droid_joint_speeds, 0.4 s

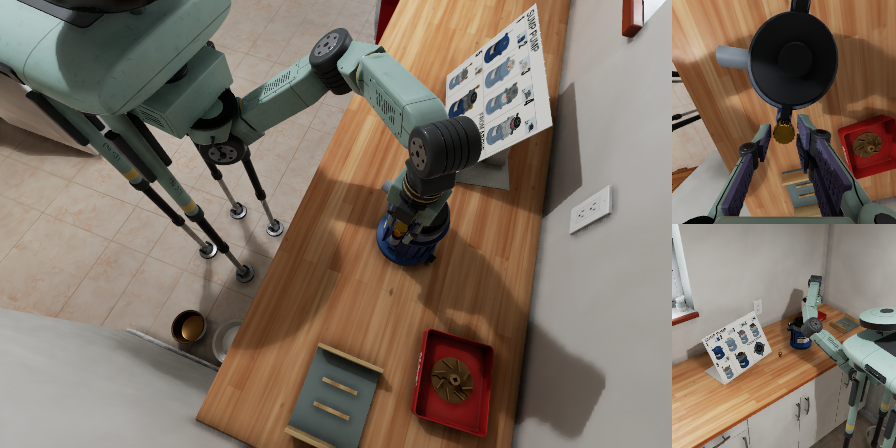R joints -39 124 77 75 59 109 -126, 733 -57 221, 0 0 -100, 99 -16 0, 33. Torso joints 620. Base. Camera 725 -351 798, -17 37 -91, 89 46 2

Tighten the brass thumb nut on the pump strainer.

[0.00, 0.00, 0.00, 0.00, 0.00, 0.00, -0.56, 0.83, -0.003, 0.000, 0.000, 0.000]
